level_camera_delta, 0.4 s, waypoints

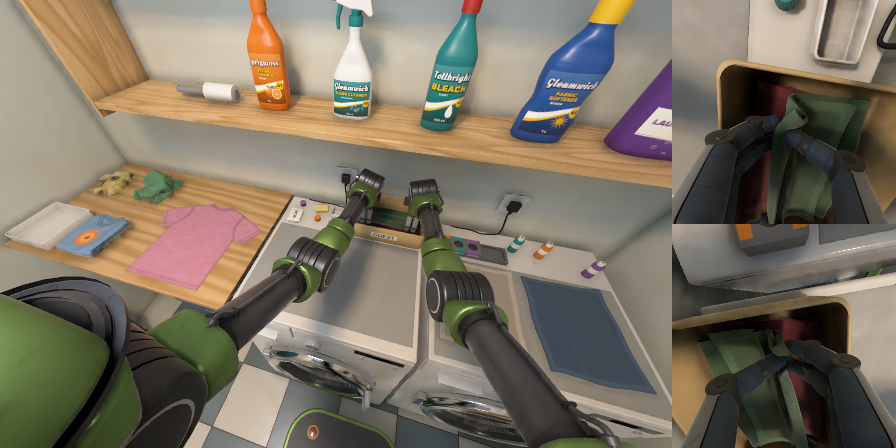R 285 693 640, 0 100 0, -34 0 -94, 0, tips 0 -6 141, 12 9 145, -12 8 144. L 120 694 685, 0 100 0, 20 0 98, 1, tips 0 8 141, 12 -11 145, -12 -9 145. Base. Camera 756, 0 73 69, 100 0 0

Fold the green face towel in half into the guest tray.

R498495493500500500500t500522486i500479489m500481490 L498495493500500500499t500478487i500522489m500520490 B500500500
